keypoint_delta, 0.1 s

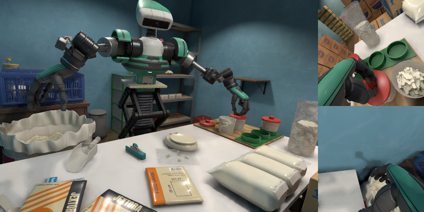R -333 151 564, 0 98 -18, -100 1 6, 85, tips 15 -3 124, 21 97 126, 4 97 126, -13 98 122, -27 94 107. L 436 231 970, 0 100 -1, -77 0 64, 13, tips 14 -33 124, 23 -60 125, 5 -62 125, -10 -43 56, -22 -42 51. Base. Camera 1083, 1 22 97, 100 -7 0

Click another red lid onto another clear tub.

R502501499504499500495499500t500500501i500500500m500500500r500500500l500503499 L500516499509500494490501510t501475490i498512495m500514494r500500500l501501501 B500500500
